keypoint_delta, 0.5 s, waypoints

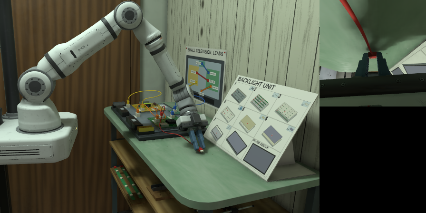R 157 402 1036, 25 74 -62, 92 1 39, 17. Base. Camera 426, 1 24 97, 100 -2 0

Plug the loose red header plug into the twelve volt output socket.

R415370507519544585489533561 B500500500
